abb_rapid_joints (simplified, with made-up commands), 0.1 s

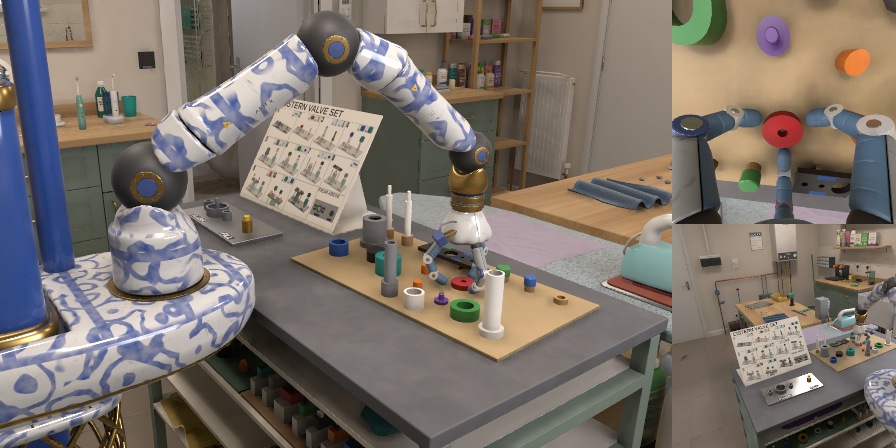R joints 24 49 10 84 -10 48 -86, 577 -167 13, 1 0 -100, 26 96 0, 54, tips 0 -35 137, 31 17 136, -30 18 136. Torso joints 585. Base. Camera -250 -947 503, 54 78 -32, 82 -57 0
MoveAbsJ [24.3,48.6,9.6,83.6,-9.7,47.9,-86.1], v10, fine, tool0;
g_MoveTo 54.3;
Set_thumb [0.0,-35.1,136.5];
Set_index [30.7,17.4,136.5];
Set_middle [-30.3,17.7,136.2];
Set_torso [585.1];
Set_base [0.0,0.0,0.0];

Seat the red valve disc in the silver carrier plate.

MoveAbsJ [24.3,48.6,9.7,83.7,-9.7,47.7,-86.1], v10, fine, tool0;
g_MoveTo 48.3;
Set_thumb [0.0,-31.6,133.6];
Set_index [27.2,15.9,132.5];
Set_middle [-26.8,15.2,132.2];
